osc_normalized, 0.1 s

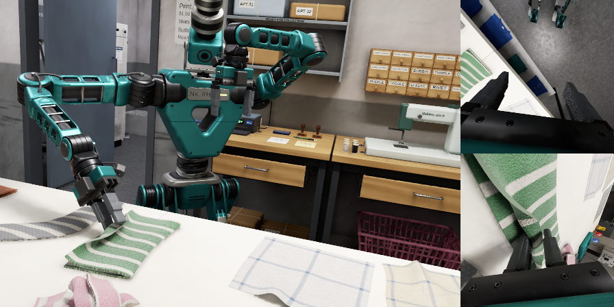R 482 -395 37, 68 28 -68, 49 52 70, 24. L 344 -44 271, 0 0 -100, 0 100 0, 94. Camera 1317 -585 415, -85 48 -23, 47 88 9

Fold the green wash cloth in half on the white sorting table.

[-0.026, -0.025, 0.037, 0.000, 0.000, 0.000, 0.43, 0.000, 0.000, 0.000, 0.000, 0.000, 0.000, -1.00]
